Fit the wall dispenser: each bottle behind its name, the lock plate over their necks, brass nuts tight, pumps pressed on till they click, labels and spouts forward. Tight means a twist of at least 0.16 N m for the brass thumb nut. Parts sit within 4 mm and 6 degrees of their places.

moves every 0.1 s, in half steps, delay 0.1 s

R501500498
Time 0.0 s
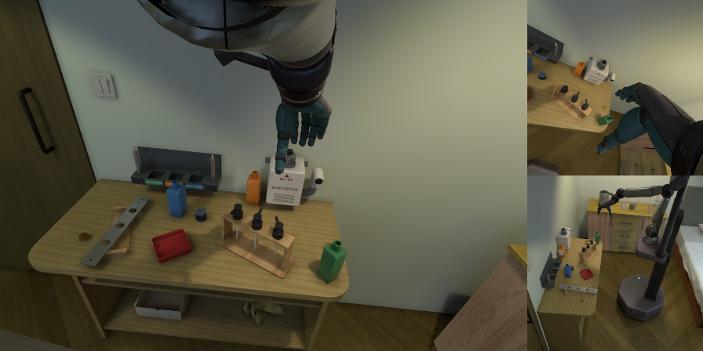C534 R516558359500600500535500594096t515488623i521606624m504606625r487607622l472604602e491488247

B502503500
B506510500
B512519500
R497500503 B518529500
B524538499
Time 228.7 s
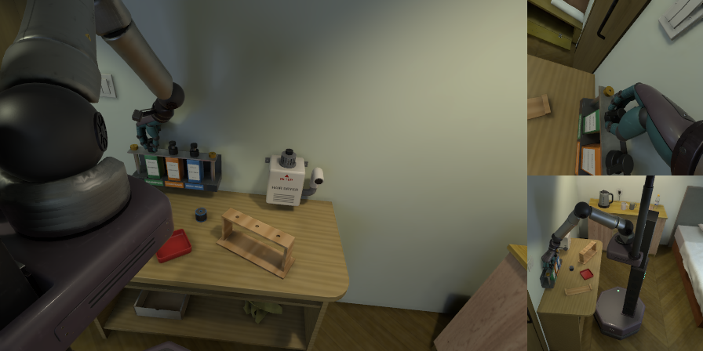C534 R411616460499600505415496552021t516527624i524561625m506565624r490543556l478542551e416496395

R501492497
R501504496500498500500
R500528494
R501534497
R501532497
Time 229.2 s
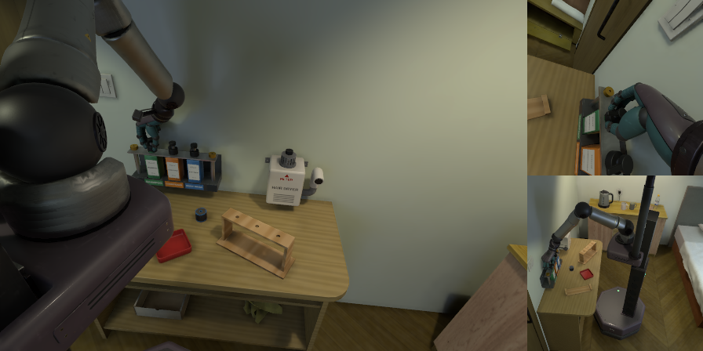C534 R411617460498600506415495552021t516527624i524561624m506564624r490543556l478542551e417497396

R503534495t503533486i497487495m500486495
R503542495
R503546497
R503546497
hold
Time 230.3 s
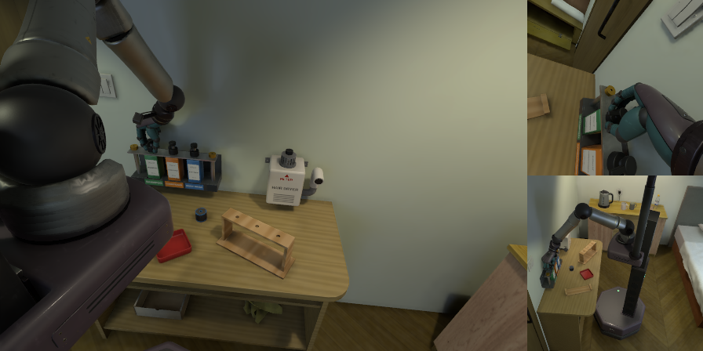C534 R410618460498600506415495552021t516526623i524560624m506564623r490543556l478542551e417498396

R503496497
R503492497
R503492495
hold
hold
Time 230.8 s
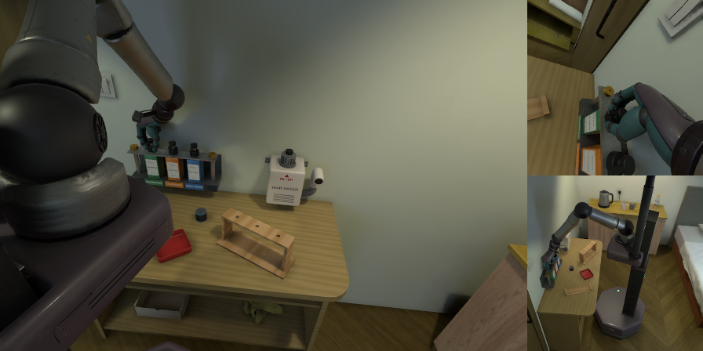C534 R411617460498600505415495553021t516527623i524561624m506565624r490543556l478542551e417497396

Rt503532488i497485494m500484493
hold
hold
R501500497t501517495i499492497m499492497
R501504497t500500499i501500500m499500500
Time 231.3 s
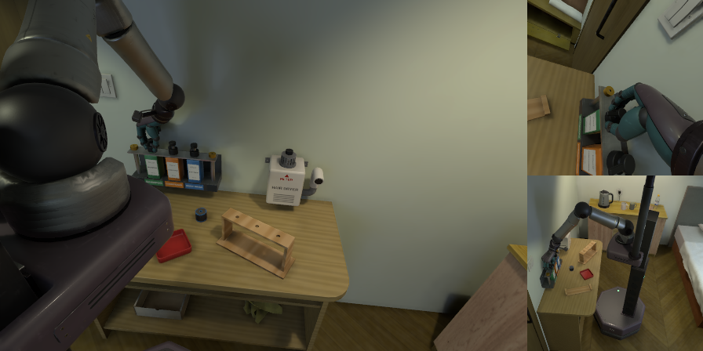C534 R411617460498600505416495553023t516526624i524562624m506565624r490543556l478542551e417497396

Rt500498499i500502500m500502500
Rt500497499i500504500m500504500
Rt500492500i500512500m500511500r500499502l500499501
Ri500514501m500512501r500498506l501498505
Rt499495501i500509501m500506501r500499504l500499504
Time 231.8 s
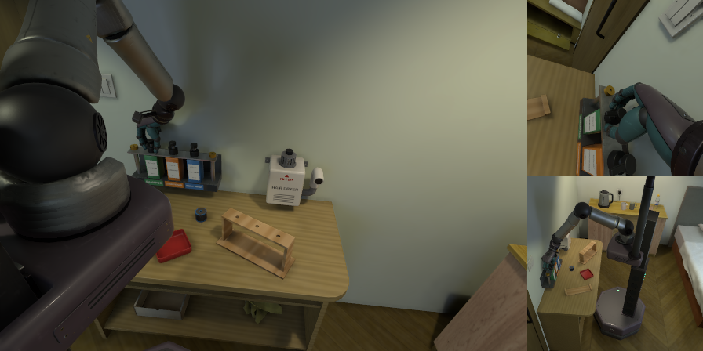C534 R411617460498600505416495553044t516517623i524575625m506577625r490541559l478540554e417497396

Rt499499501r500497504l501498504
Rt499501501r500499505l501499504
Rl501499504
Rr500501503
Rr500500502
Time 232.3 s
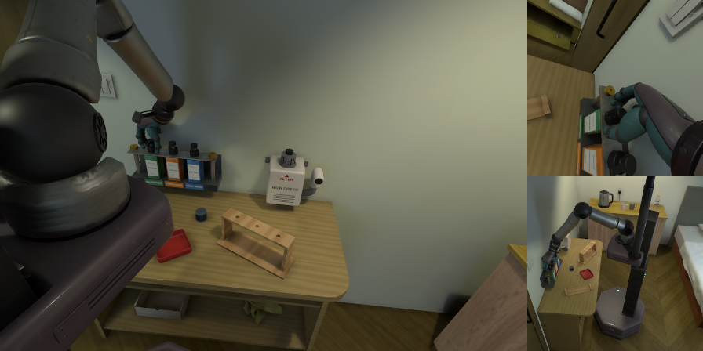C534 R411617460498600505416496553044t515518625i524576626m506576625r490540566l479539559e417497396

Rr500500501l500500501
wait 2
R501488497
R501474497
R499450498
R500428494
R499414475
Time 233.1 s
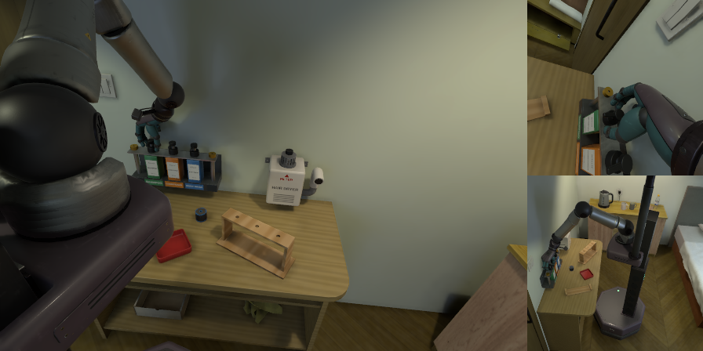C534 R411611460498600505416495553044t515518625i524576626m506576625r490540566l479539560e417493393

R498408453
R496422420e489422432
R496438399
R495456395
R496468405
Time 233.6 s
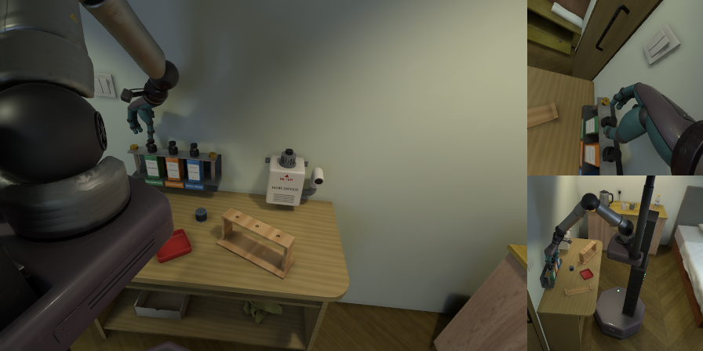C534 R410598448498600506416495553044t515518625i524576626m506576625r490540566l479539560e416478380

R497478423
R497484444
R498490465
hold
hold
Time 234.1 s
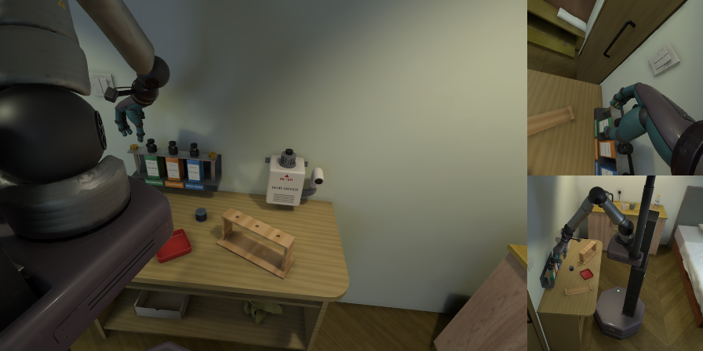C534 R409594435498600506416495553044t515518625i524576626m506576625r490540566l479539560e416472374

hold
R503498497
hold
hold
hold
hold
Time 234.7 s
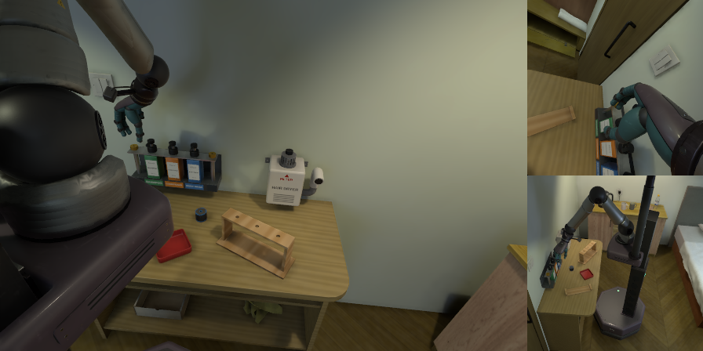C534 R409594435498600505416496553044t515518625i524576626m506576625r490540566l479539560e416472373

hold
hold
hold
hold
hold
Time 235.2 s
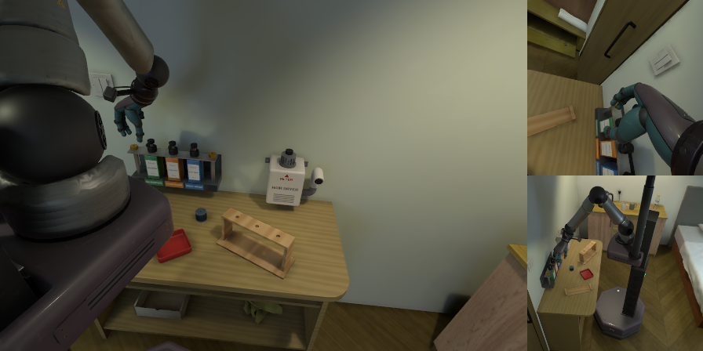C534 R409594435498600505416496553044t515518625i524576626m506576625r490540566l479539560e416472373

done
